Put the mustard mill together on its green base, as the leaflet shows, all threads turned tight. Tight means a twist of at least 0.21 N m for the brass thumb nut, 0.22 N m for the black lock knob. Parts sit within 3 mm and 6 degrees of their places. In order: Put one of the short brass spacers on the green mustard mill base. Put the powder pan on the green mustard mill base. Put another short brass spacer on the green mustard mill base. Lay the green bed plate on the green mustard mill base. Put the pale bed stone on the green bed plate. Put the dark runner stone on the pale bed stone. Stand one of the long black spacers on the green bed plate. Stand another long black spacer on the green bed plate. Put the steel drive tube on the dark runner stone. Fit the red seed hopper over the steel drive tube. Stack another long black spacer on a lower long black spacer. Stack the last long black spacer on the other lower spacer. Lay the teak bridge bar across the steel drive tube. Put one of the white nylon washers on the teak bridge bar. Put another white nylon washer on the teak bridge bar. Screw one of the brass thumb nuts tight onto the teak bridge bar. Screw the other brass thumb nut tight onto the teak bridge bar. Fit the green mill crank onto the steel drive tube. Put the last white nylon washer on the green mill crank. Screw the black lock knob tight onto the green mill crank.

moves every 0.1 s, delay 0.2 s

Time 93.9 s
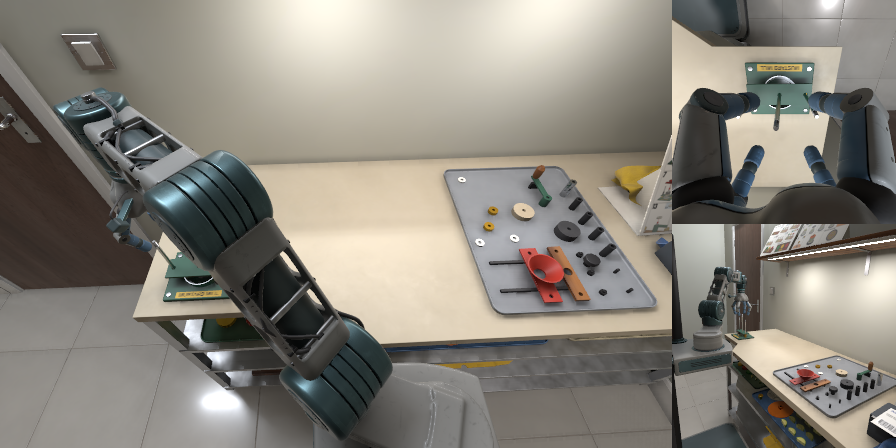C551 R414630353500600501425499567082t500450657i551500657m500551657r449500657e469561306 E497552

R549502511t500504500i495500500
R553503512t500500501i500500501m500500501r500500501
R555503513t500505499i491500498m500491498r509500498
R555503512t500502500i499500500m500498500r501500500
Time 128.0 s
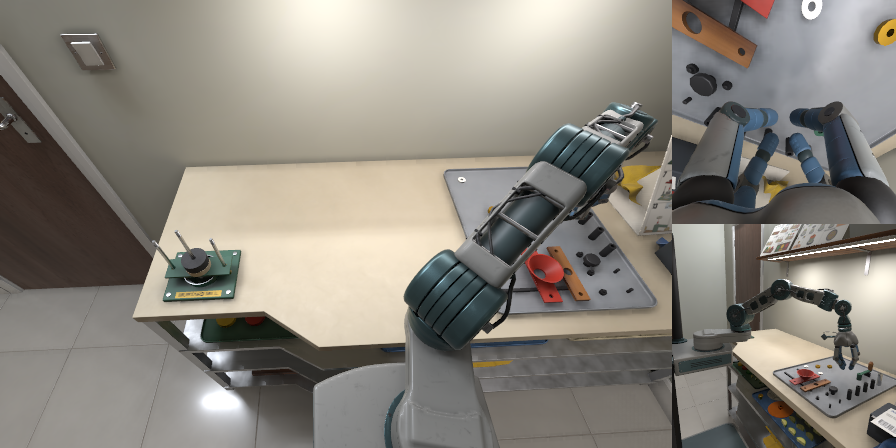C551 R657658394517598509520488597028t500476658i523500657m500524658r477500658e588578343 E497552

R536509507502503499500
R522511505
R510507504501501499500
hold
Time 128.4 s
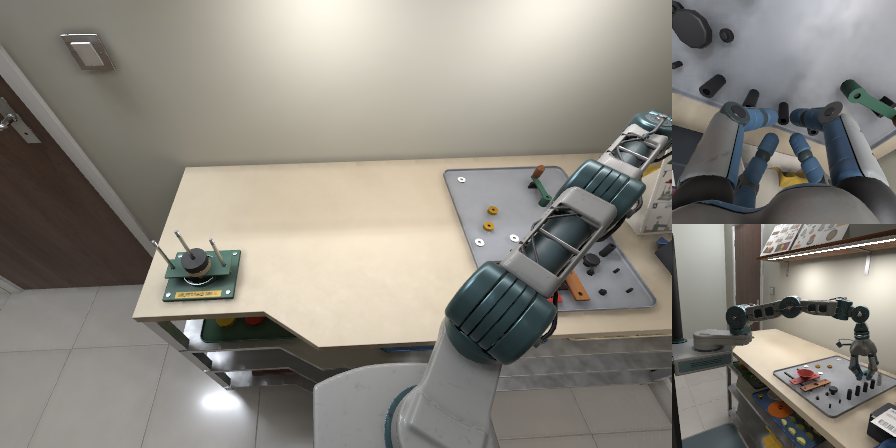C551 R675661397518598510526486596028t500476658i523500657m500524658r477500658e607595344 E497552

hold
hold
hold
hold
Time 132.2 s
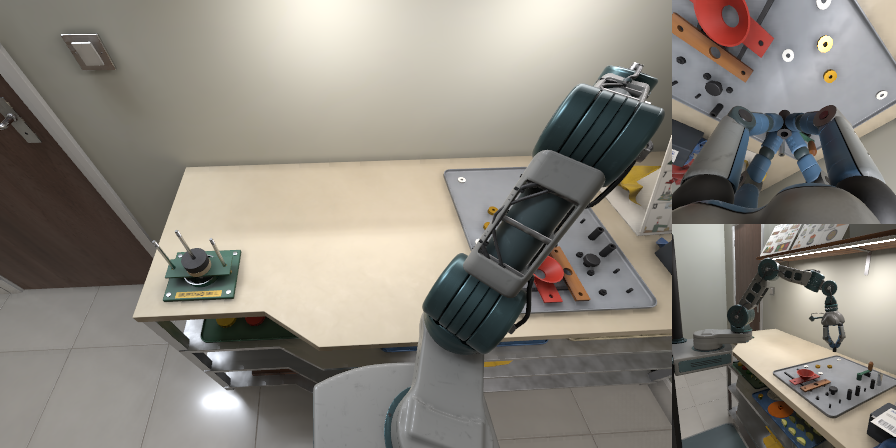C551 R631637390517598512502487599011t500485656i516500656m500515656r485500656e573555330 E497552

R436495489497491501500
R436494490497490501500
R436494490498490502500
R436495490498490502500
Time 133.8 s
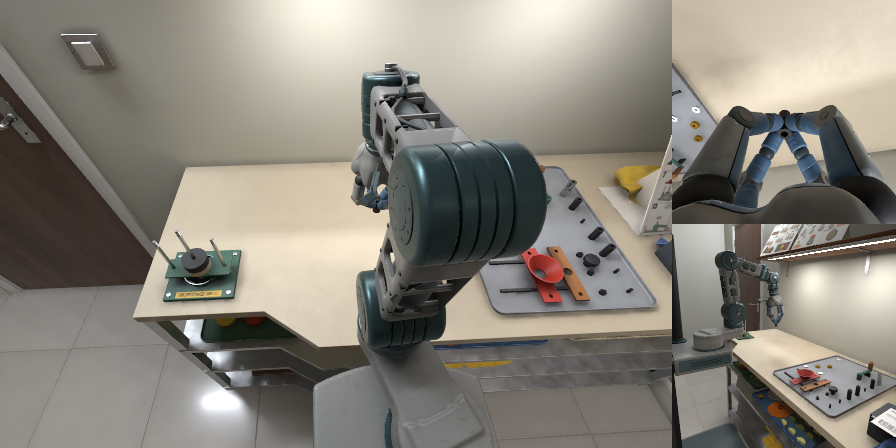C551 R519628372506599512446494584011t500485656i516500656m500515656r485500656e524546295 E497552

R436494489500490502500
R436494490500490502500
R437494490500490501500
R436494490500490501500
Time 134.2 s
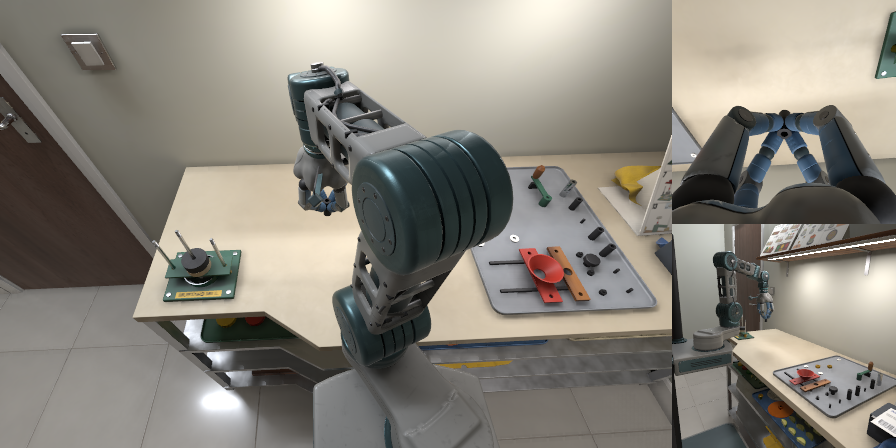C551 R492625367504599511434494575011t500485656i516500656m500515656r485500656e517546295 E497552

R436494490500491501500
R437494491500491501500e467503509
R436495491500491501500e465505508
R436495490500491502500e464507509
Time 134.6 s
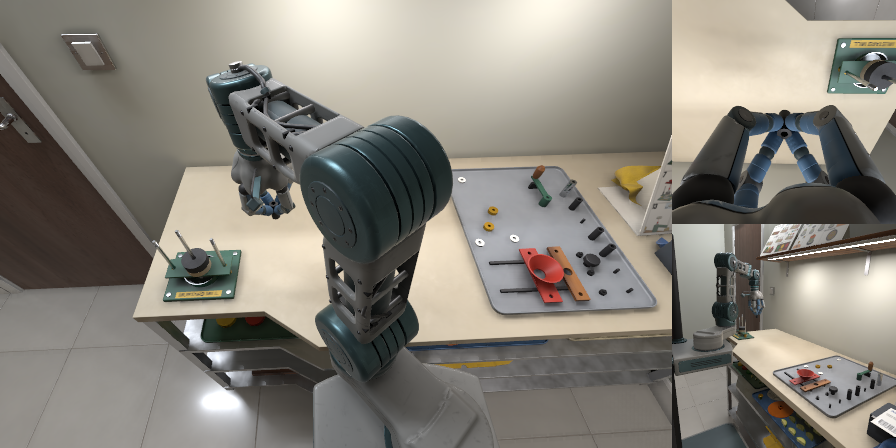C551 R464622363501599511425494565011t500485656i516500656m500515656r485500656e506546299 E497552

R437494490500492502500
R437494490501492501500
R436497490501492501500
R437501491501492501500
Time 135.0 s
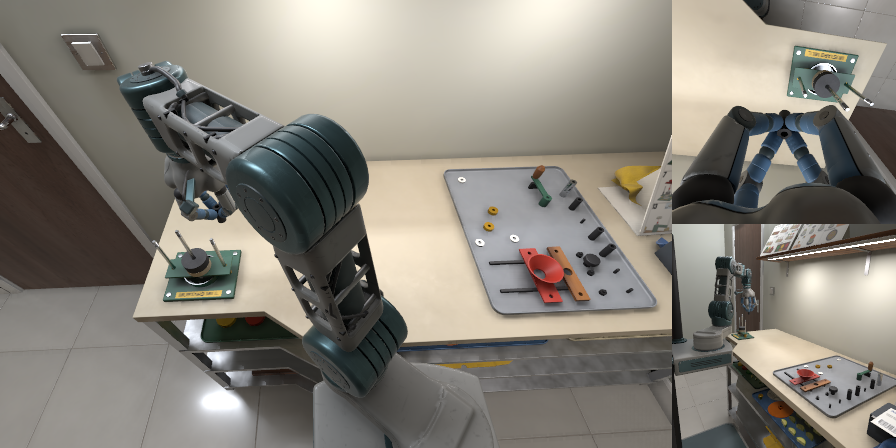C551 R436620358499599511417493555011t500485656i516500656m500515656r485500656e490549303 E497552

R444507492501493501500
R454515493501495501500
R468520496501496501500
R482522499501497501500
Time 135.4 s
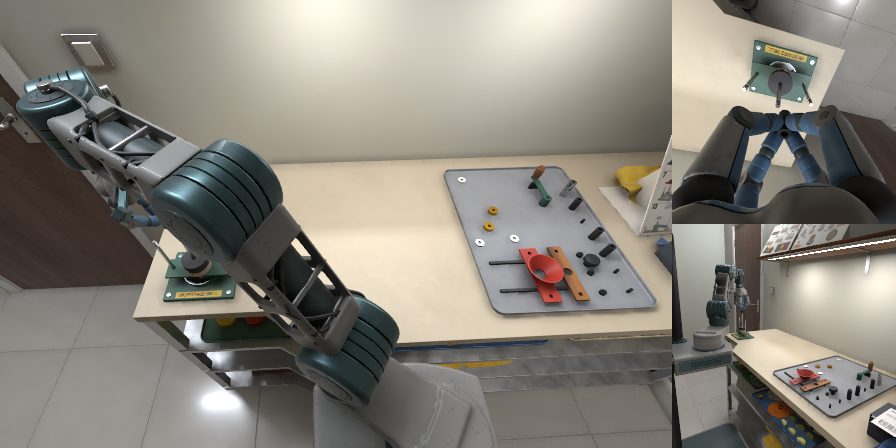C551 R410621354497599511411493545011t500485656i516500656m500515656r485500656e469560306 E497552

R493517502
R499508501
R500501501
hold
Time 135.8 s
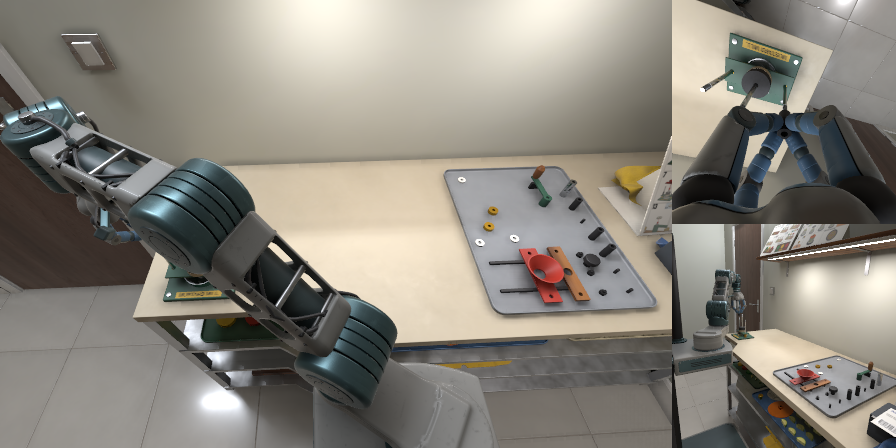C551 R400630352497599512409492542011t500485656i516500656m500515656r485500656e462565307 E497552

Rm501482490
R501501501501500500500m501482490
R501503500503500500500m501482490
R500504499504500500500m501482490
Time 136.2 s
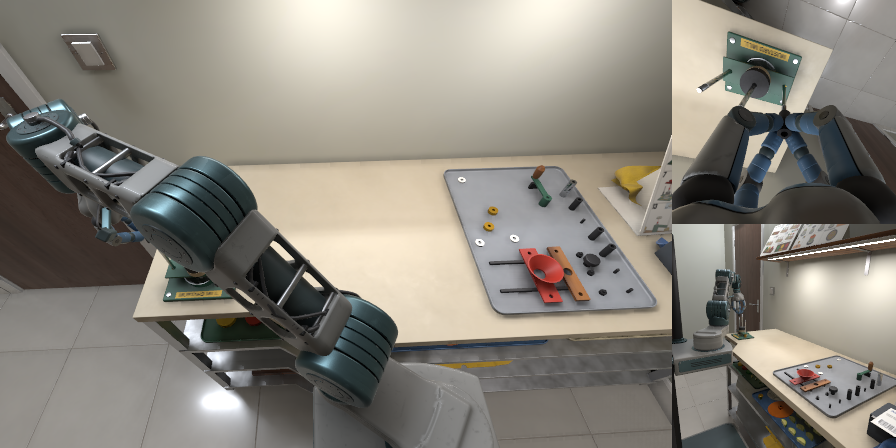C551 R400630353496599512409491541011t500485656i516500656m500515656r485500656e463564307 E497552

R500505499m501482490
R500506500m501482490
R501507500m501482490
R501505500m501482490
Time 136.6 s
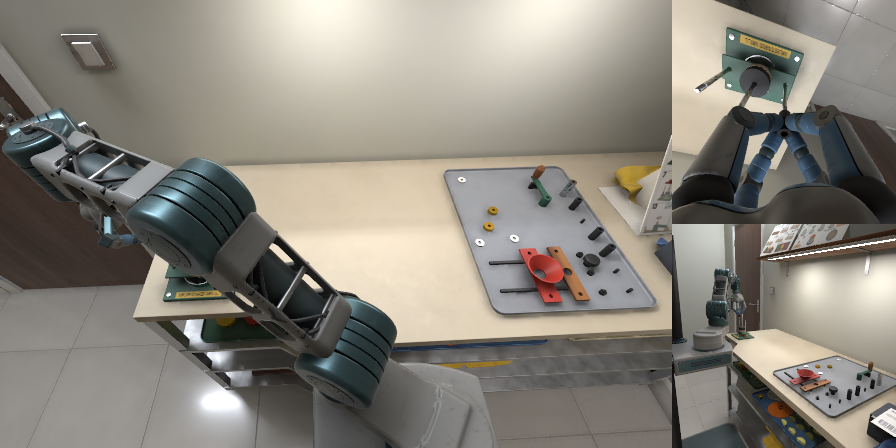C551 R400632353496599516409490541011t500485656i516500656m500515656r485500656e463564306 E497552

R500502500m501482490
Rm501482490
Rm501482490r516499491
Rm502482490
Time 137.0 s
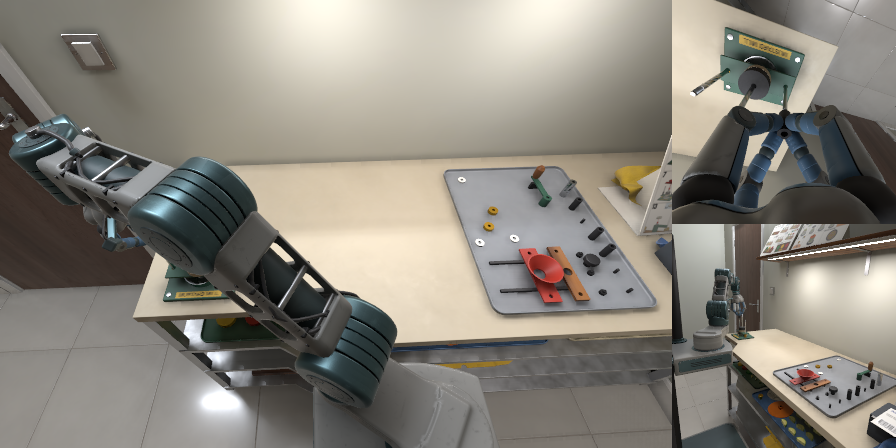C551 R400634353496599516409490541011t500485656i516500656m500515656r485500656e463563306 E497552

R501505500m502482490
R501513500m502482490
R500522500m502482490
R500527500m502482490
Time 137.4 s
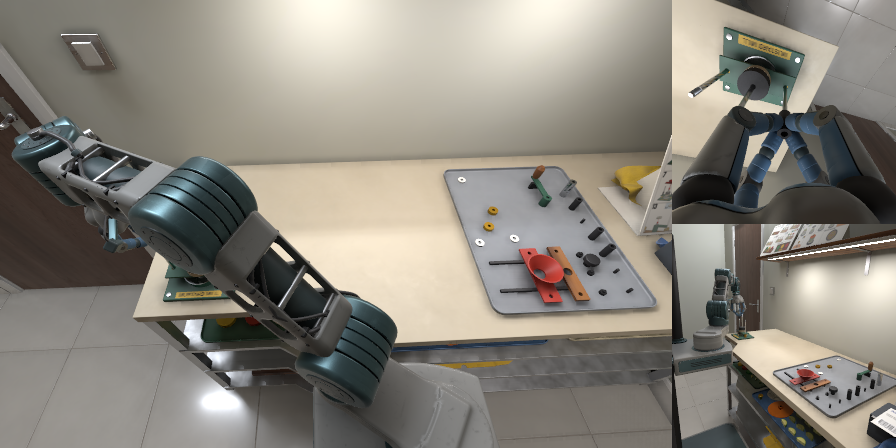C551 R400636353496599516409490541011t500485656i516500656m500515656r485500656e463563306 E497552

R500530500m502482490
R501530500m502482490
R501529500i483499491m502482490r516499491
R500527500i483499491m502482490r516499491
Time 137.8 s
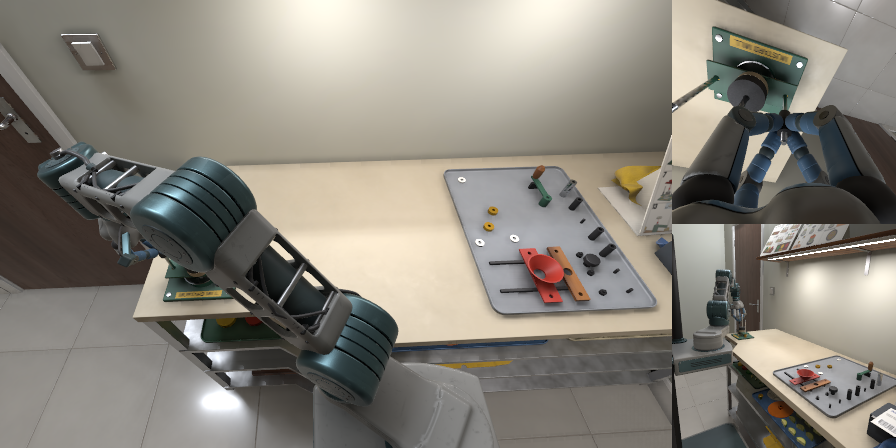C551 R400648353496599516409490541011t500485656i516500656m500515656r485500656e463565307 E497552

R500522500i483499491m502482490r516499491
R500515500i483499491m502482490r516499491
R500508500t500506497i491500496m501491495r508500496
Rt500499500i500500499m500499500r501500500
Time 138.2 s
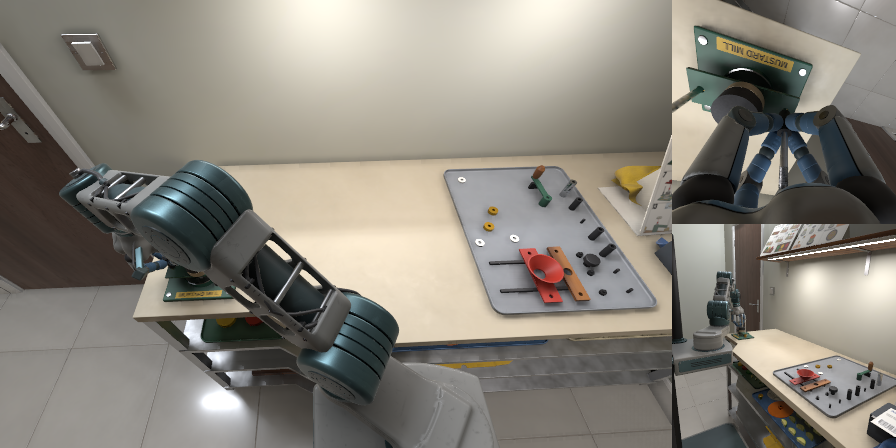C551 R400658353496599516409490541011t500485656i516500656m500515656r485500656e461567309 E497552

Rt500498500i502500500m500502500r498500500
Rt500496500i504500500m500504500r496500500
hold
hold
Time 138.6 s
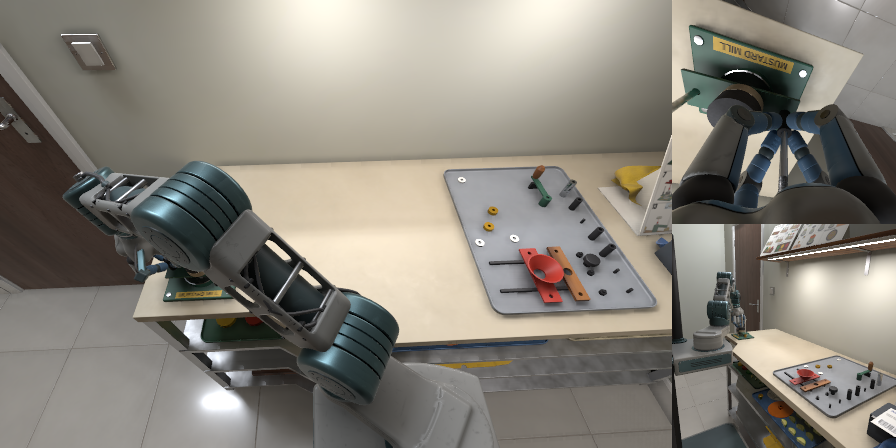C551 R400660353496599516409490541016t500483657i518500657m500517657r483500657e460568309 E497552

Rt500498500m500502500r498500500
Ri501500501m500502501r498500501
Rt500498501i501500501r498500501
hold
Ri501500500r499500500
Rr499500500
hold
R500494500
R500484500
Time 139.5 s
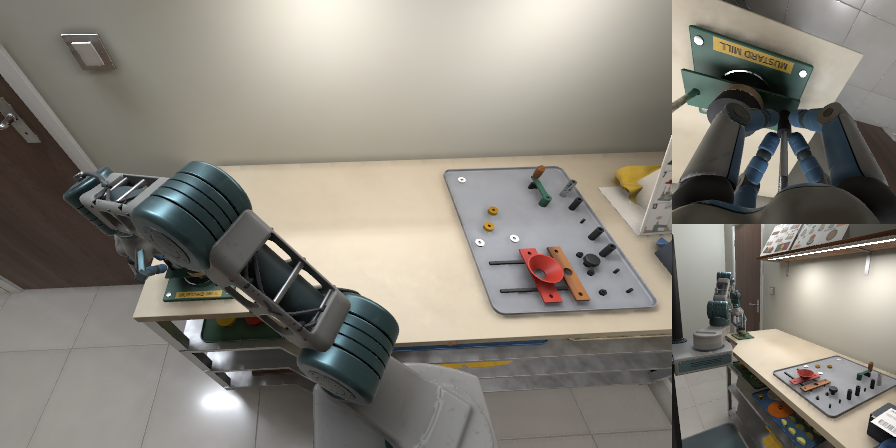C551 R400660353496599516409490541025t500478658i522500657m500522657r479500657e460568309 E497552

R500470500
R501457500
R501450500500500499500t500498500i502500500m500502500r498500500
R502448500
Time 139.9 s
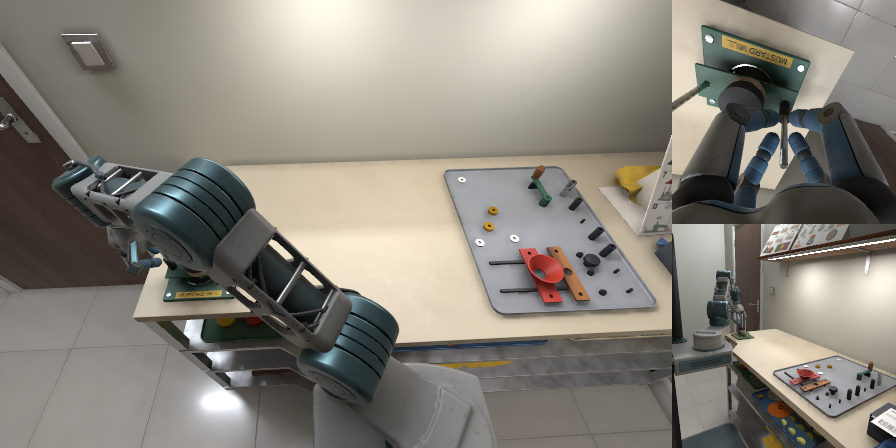C551 R400650353496599516409490541025t500478658i522500657m500522658r478500657e462566309 E497552

R508454501500501500500t500499500
R519463503499502500500
R533474508499503500500
R547483511499503500500
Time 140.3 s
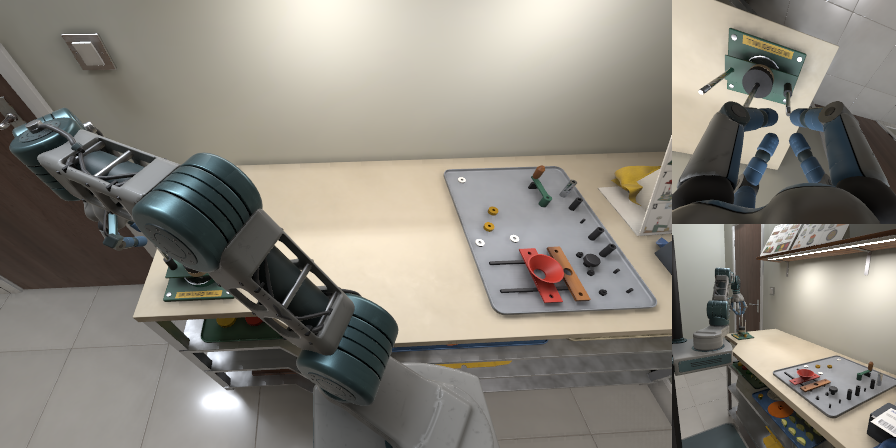C551 R403630353496599516410489542028t500476658i524500657m500523658r477500657e465562306 E497552

R558491512499504499500e543477496
R563498512499504499500
R562503512498504500500
R564505514498505500500
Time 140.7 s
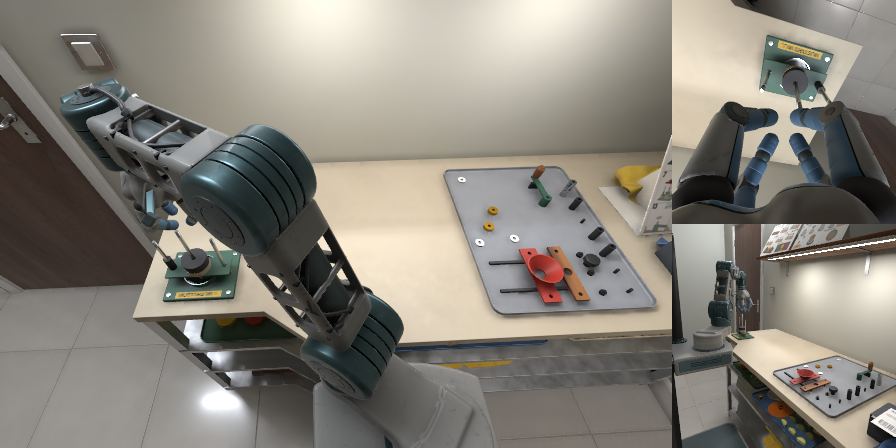C551 R423623358497599515412490546028t500477658i524500657m500524658r476500657e480553305 E497552

R565506514498505500500
R563506513498505500500
R563506513498505500500
R564506513498505499500
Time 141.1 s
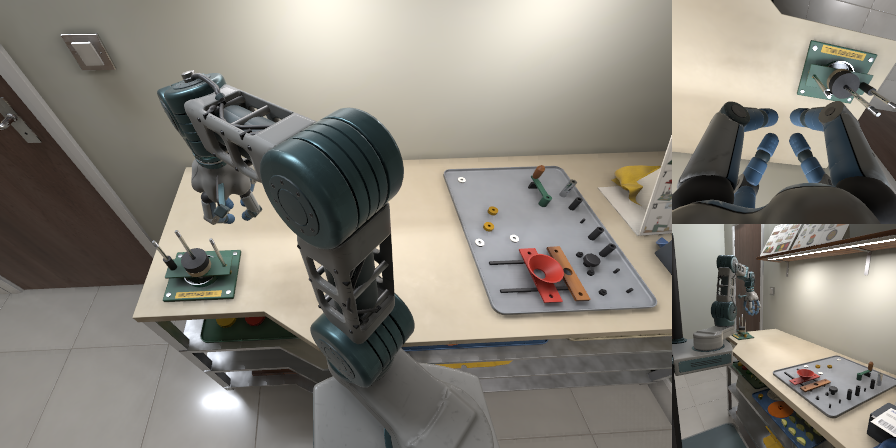C551 R451626363497599513415490552028t500477658i524500657m500524658r476500657e499547303 E497552

R564506513498505499500
R563506513498505500500
R563506514498505500500
R563506514498505500500
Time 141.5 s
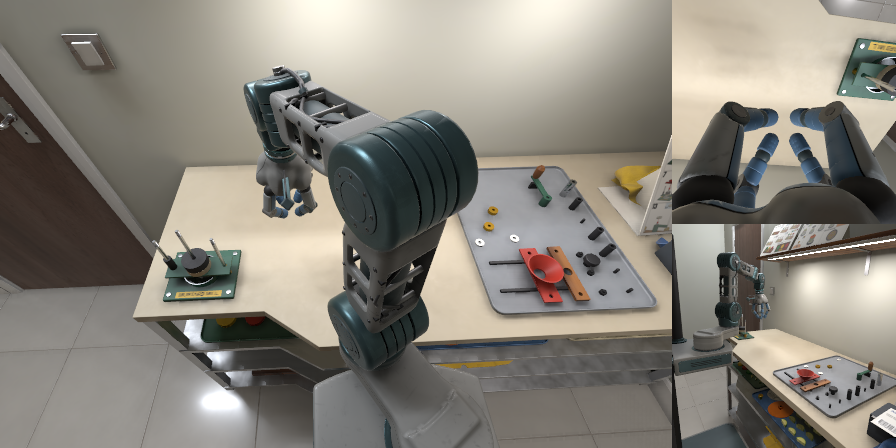C551 R478628369497599511419491559028t500477658i524500657m500524658r476500657e513546301 E497552

R563506513498506500500e516500503
R564506513498506499500
R563506513499506499500
R563506513499505500500
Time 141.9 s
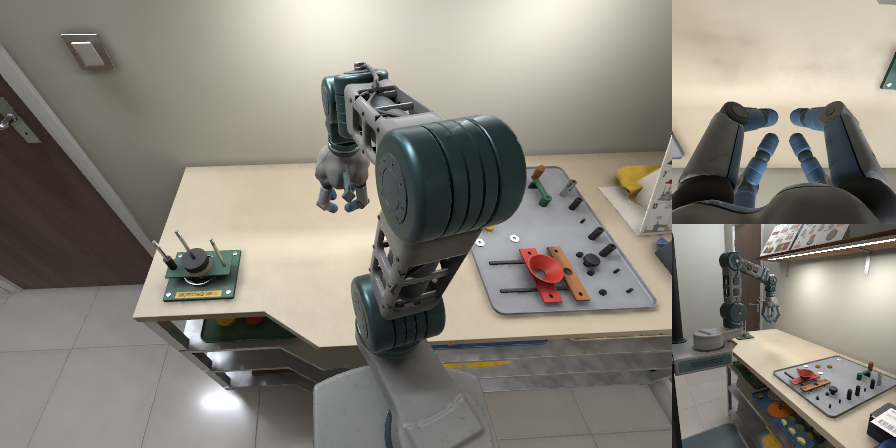C551 R506631375497600509424492565028t500477658i524500657m500524658r476500657e522546301 E497552

R564506513498505500500
R563506513498506499500
R563506513499506499500
R563506513499505499500
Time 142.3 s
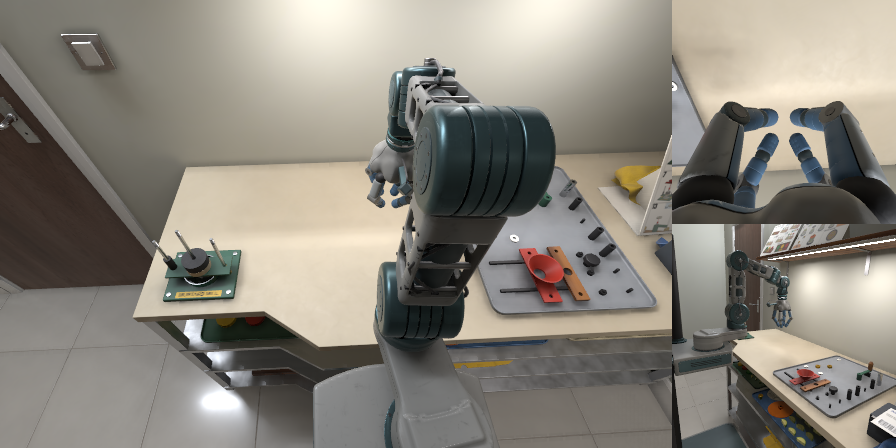C551 R533634381498600506430494571028t500477658i524500657m500524658r476500657e531546307 E497552

R563506513499505500500
R563507513499505500500
R563506513499505499500
R563506513499506499500
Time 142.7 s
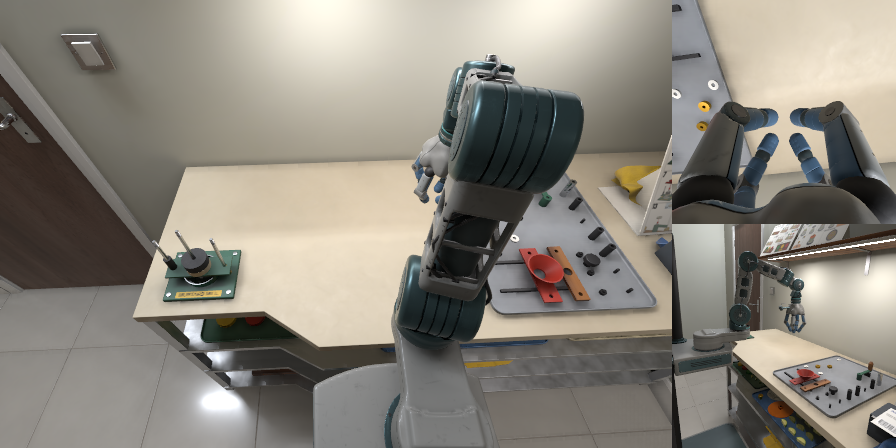C551 R560637386498600504436496576028t500477658i524500657m500524658r476500657e542547317 E497552

R563506513500505499500
R563506513500505499500
R563506513499505500500
R563507514499504500500
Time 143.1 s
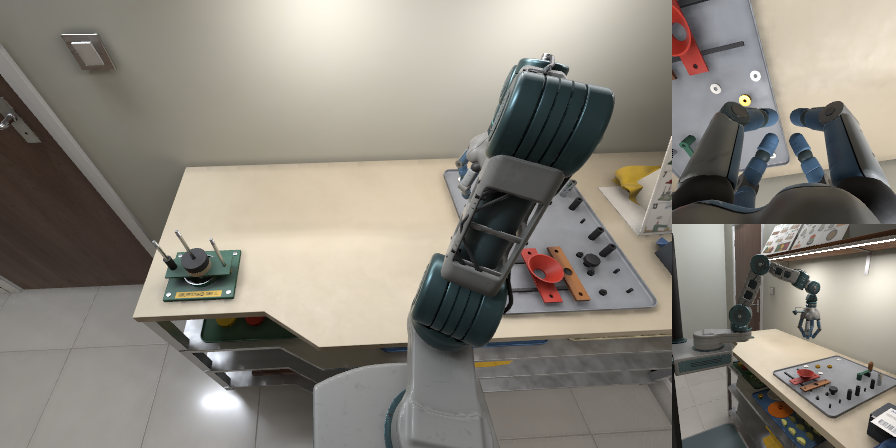C551 R588639392499600502441498581028t500477658i524500657m500524658r476500657e556550327 E497552

R563507514500504499500
R563506513500504499500
R559505512500504499500
R553506512500504499500
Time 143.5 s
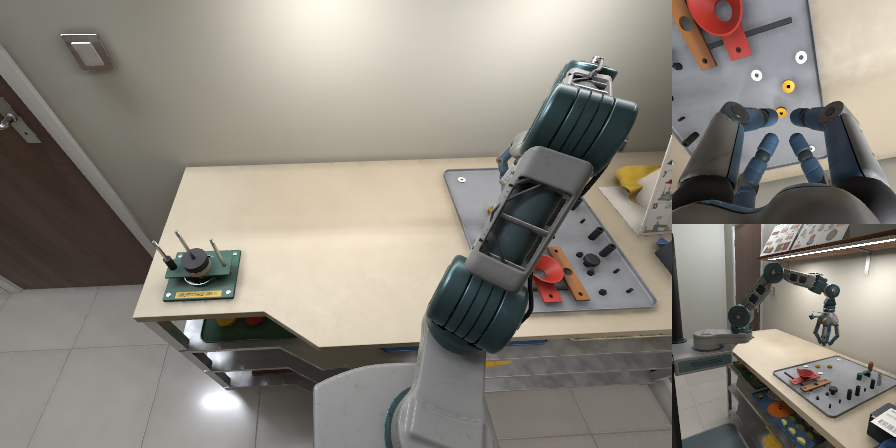C551 R615642398499600500447499585028t500477658i524500657m500524658r476500657e575559338 E497552

R541507510
R528510507501501499500
R516509504
R506505502
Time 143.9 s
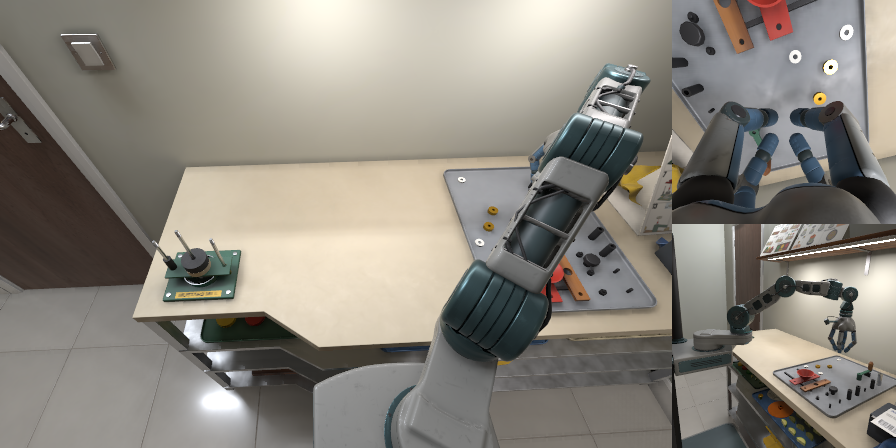C551 R636645402499600499450500587028t500477658i524500657m500524658r476500657e591574345 E497552

hold
hold
hold
hold
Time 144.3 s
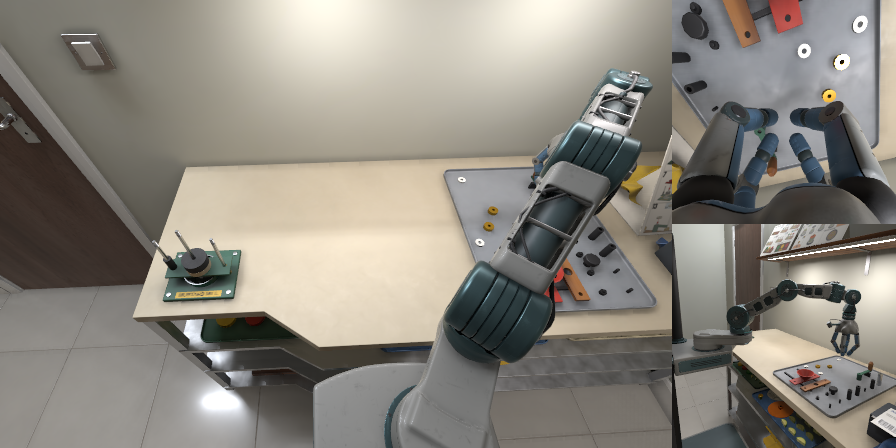C551 R639647402500600500451500587028t500477658i524500657m500524658r476500657e595578346 E497552

B497500500
B490500500
B479500500
B468500500
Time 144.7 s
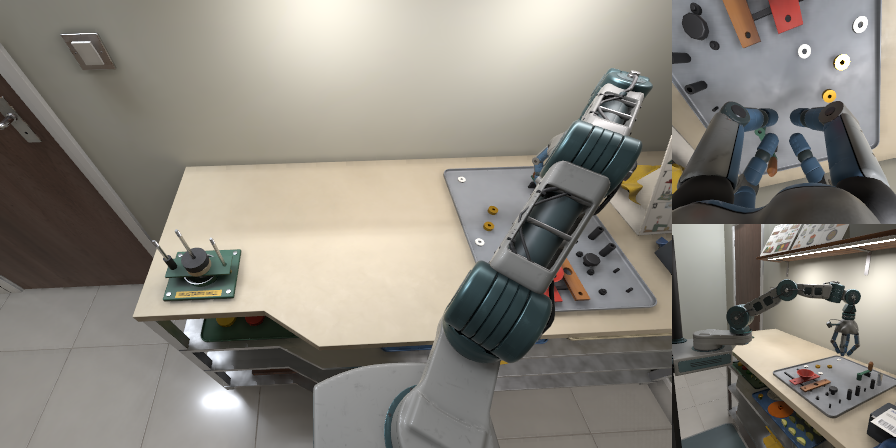C551 R639647402500600500451500587028t500477658i524500657m500524658r476500657e594578346 E497552

B458500500
R500499499 B450500500
B444500500
B439500500
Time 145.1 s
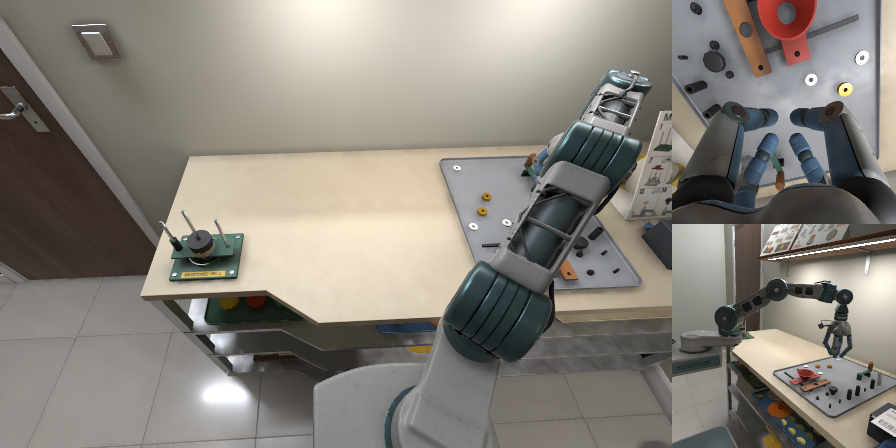C551 R639647402500600500451500587028t500477658i524500657m500524658r476500657e594578348 E497552

B437500499
B436500499
B437500500
B441500500
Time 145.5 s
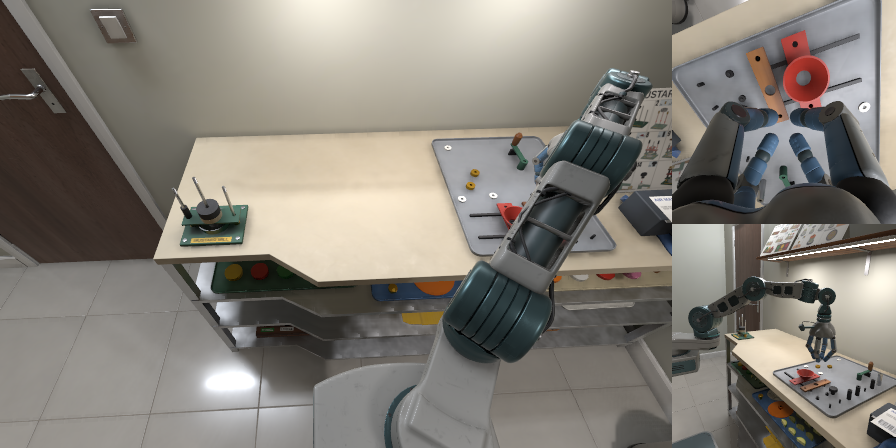C551 R639647403500600500451500587028t500477658i524500657m500524658r476500657e594578349 E497552

B447500500
B454500500
B462500500
B472500500
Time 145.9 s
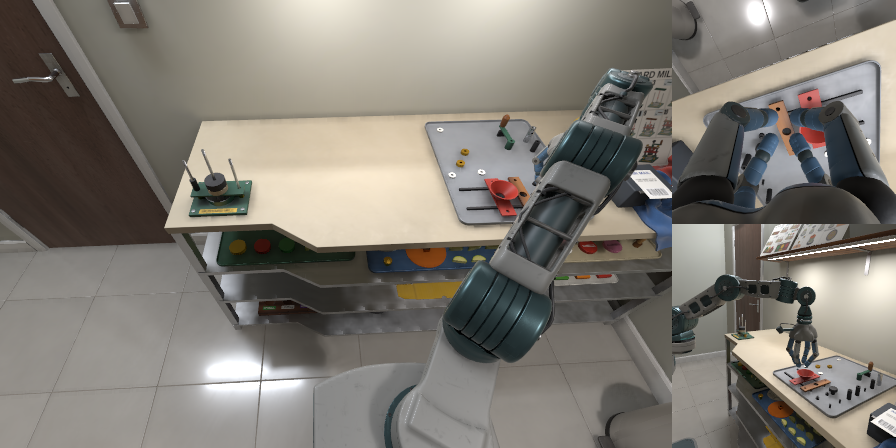C551 R639647403500600500451500587028t500477658i524500657m500524658r476500657e594578348 E497552

B483500500
B494500499
B500500493
B501500482
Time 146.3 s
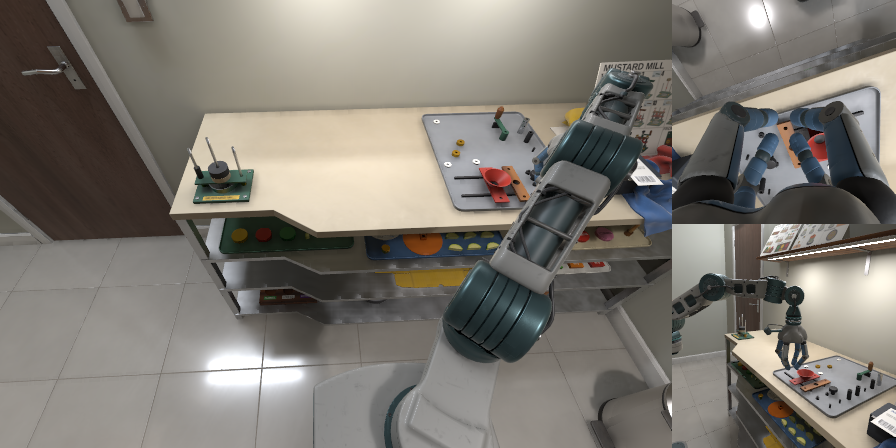C551 R639647403500600501451499587028t500477658i524500657m500524658r476500657e594578346 E497552

B500500469
R502499498 B500500458
R502500499 B500500449
B501500441
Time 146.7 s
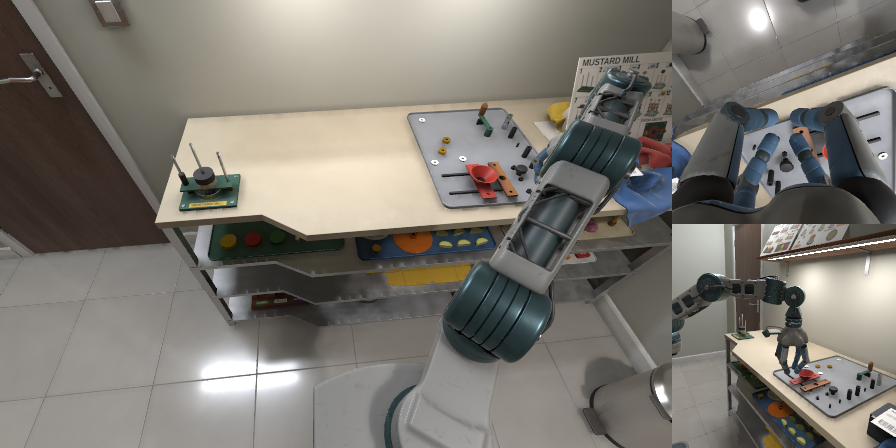C551 R639647403500600500451500587028t500477658i524500657m500524658r476500657e593578347 E497552

R501500499500501500500 B501500435
B500500430
B499500427
B500500425
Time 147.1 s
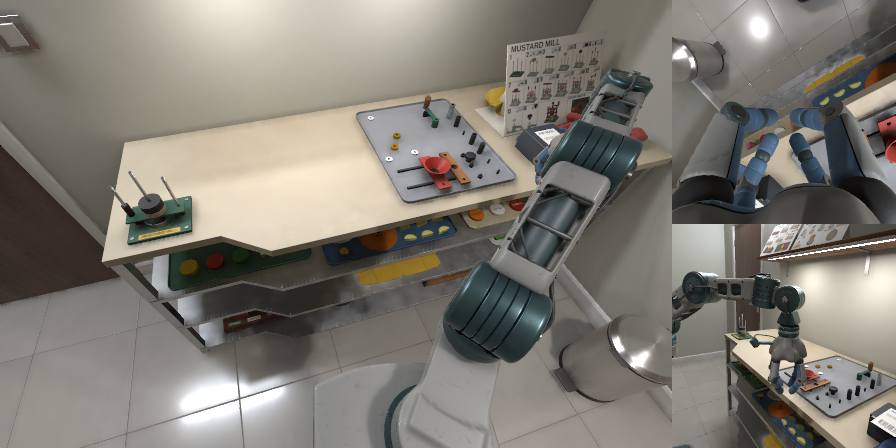C551 R639647402500600500451500587028t500477658i524500657m500524658r476500657e592578347 E497552

B500500425
R500500500 B500500427
B500500432
B500500438
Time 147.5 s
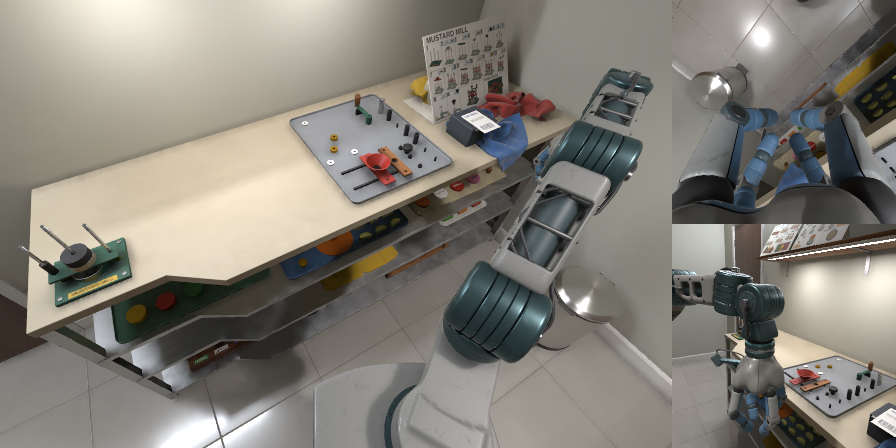C551 R639647402500600500451500587028t500477658i524500657m500524658r476500657e592578347 E497552

B500500446
R499500501 B500500455
B500500465
B500500476
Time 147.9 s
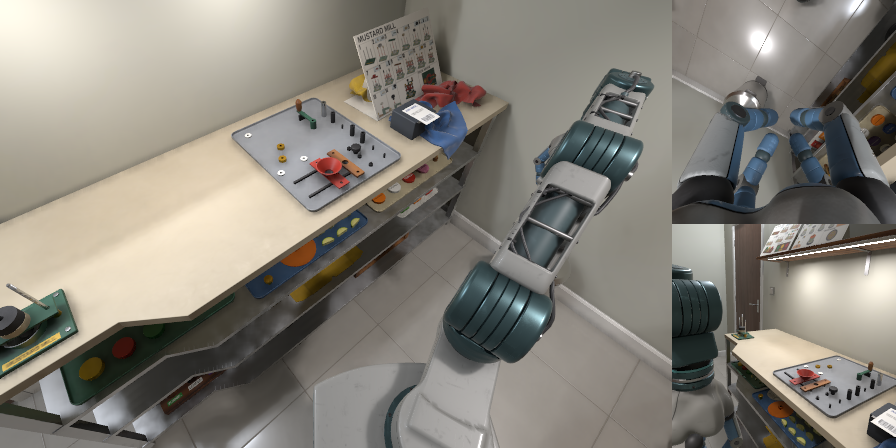C551 R639647402500600500452500587028t500477658i524500657m500524658r476500657e593578346 E497552

R498500501 B500500487
R498500501500499500500 B502500499
B509500512
B518501524
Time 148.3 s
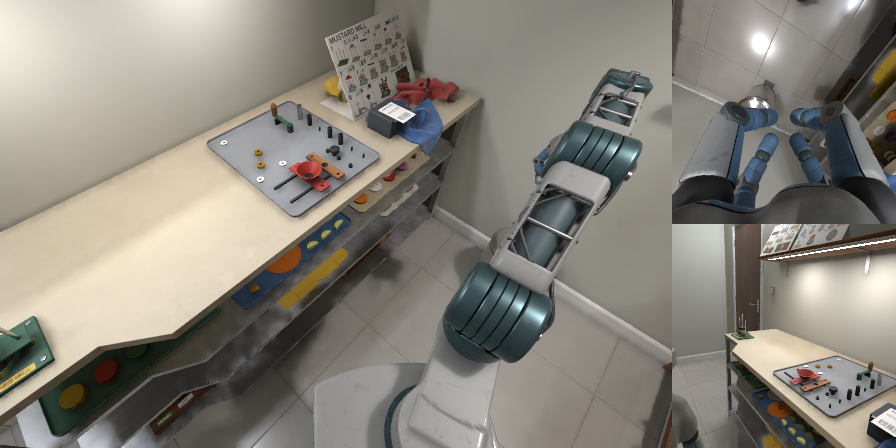C551 R639647403500600500451500587028t500477658i524500657m500524658r476500657e594578346 E497552

R498501502 B527501535
R498500502 B536502544
R499500501 B543502553
B549503561
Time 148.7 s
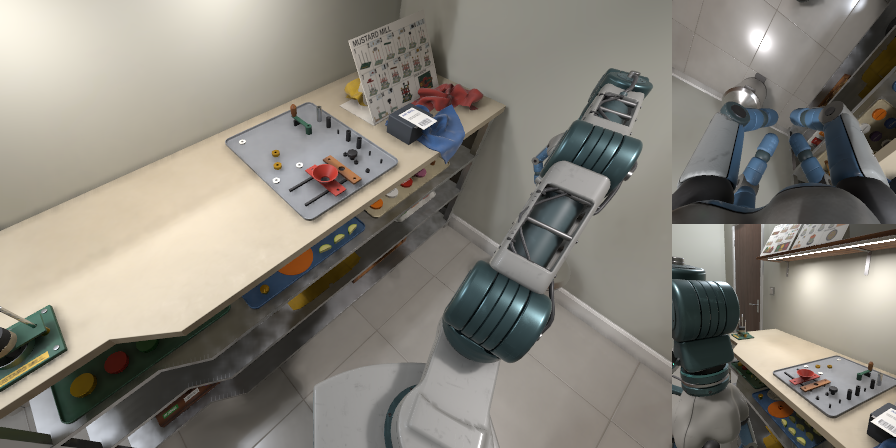C551 R638647403500600501451499587028t500477658i524500657m500524658r476500657e596578343 E497552

R499500501 B554504567
B558504571
R499500501 B560504572
B560504573
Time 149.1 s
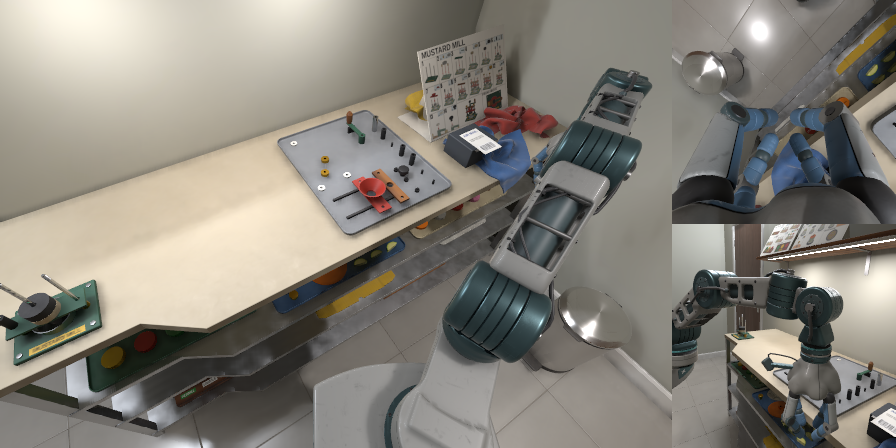C551 R638647403500600500451500587028t500477658i524500657m500524658r476500657e597578341 E497552

B559504573
B557504570
B553504565
B548503557
